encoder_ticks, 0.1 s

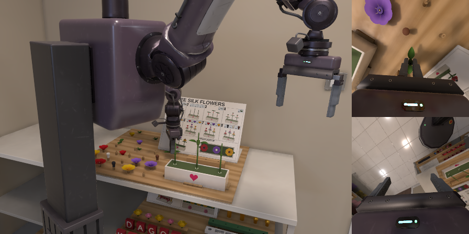R joints 27 138 -18 125 -76 43 111, 290 -439 457, 0 0 -100, 0 100 0, 110. L joints 83 35 -121 82 -54 -1 105, 494 218 65, 0 0 -100, 55 84 0, 11. Torso joints 835. Base. Camera -395 -692 622, 68 68 -29, 71 -70 3
2357,3613,1841,3466,1178,2536,3306,110,2995,2443,671,2977,1428,2040,3242,11,835,0,0,2048

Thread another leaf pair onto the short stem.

2357,3617,1844,3463,1175,2541,3302,110,3057,2431,675,3049,1384,2048,3245,10,832,0,0,2048
